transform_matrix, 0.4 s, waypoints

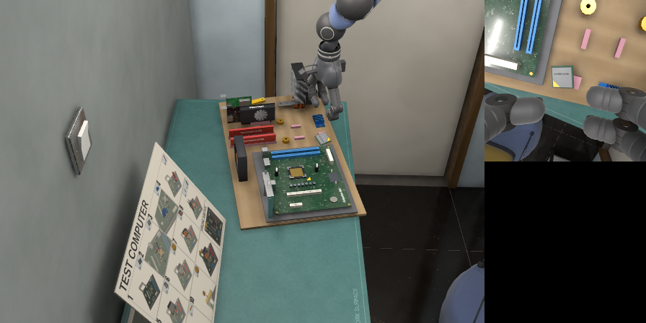R 742 -147 919, 0 1 -100, 39 -92 -1, 35, tips 0 -30 159, 15 28 160, -15 28 160. Base. Camera 830 1218 1939, 8 -74 -67, -100 -9 -3
matrix: 0.919 0.393 -0.001 0.742 0.393 -0.919 0.007 -0.147 0.001 -0.007 -1.000 0.919; gripper: 0.035; thumb: 0.000 -0.030 0.159; index: 0.015 0.028 0.160; middle: -0.015 0.028 0.160
base: 0.000 0.000 0.000

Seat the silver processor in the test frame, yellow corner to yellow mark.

matrix: 0.831 0.557 -0.001 0.743 0.557 -0.831 0.011 -0.146 0.005 -0.010 -1.000 0.854; gripper: 0.036
